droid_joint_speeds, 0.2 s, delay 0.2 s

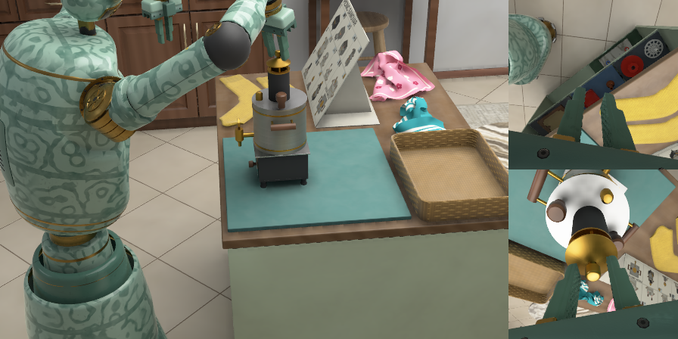R joints 145 38 -105 96 147 -102 63, 535 -164 354, 23 12 -97, -43 90 1, 30. L joints 119 73 -80 123 161 -139 35, 402 330 257, -1 0 -100, 95 32 -1, 19. Torso joints 214. Base. Camera -177 -1683 1024, 33 79 -51, 91 -41 -4

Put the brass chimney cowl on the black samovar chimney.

[0.19, 0.04, -0.04, -0.04, 0.31, -0.28, 0.05, 0.72, 0.00, -0.01, 0.00, 0.00, 0.00, 0.00, 0.01, 0.83, 0.000, 0.000, 0.000, 0.00]
